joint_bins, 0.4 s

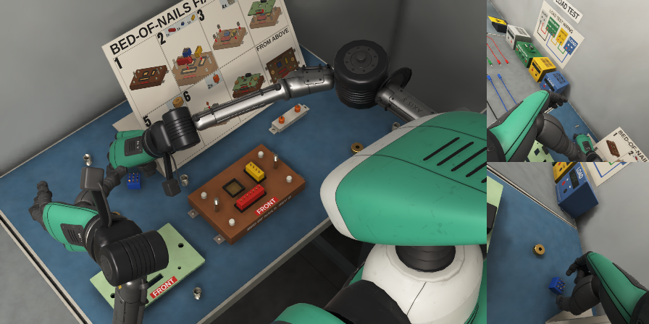R joints 101 12 -103 74 63 -47 25, 634 62 41, 26 -18 -95, 69 72 5, 27, tips 15 17 125, 15 76 126, 6 44 74, -10 40 66, -21 39 60. L joints 55 32 9 135 44 -115 105, 467 246 359, 62 -67 -40, -64 -73 23, 96, tips 15 12 123, 21 -106 124, 4 -106 125, -13 -107 122, -28 -104 102. Torso joints 237. Camera -102 498 1156, 42 -43 -80, -73 -68 -1

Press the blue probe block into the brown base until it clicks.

122 127 125 126 120 133 134 72 128 128 128 128 128 128 128 128 128 128 128 128 128 128 128 128 128 128 128 128 128 128 255 128 128 128 128 128 128 128 128 128 128 128 128 128 128 128 128
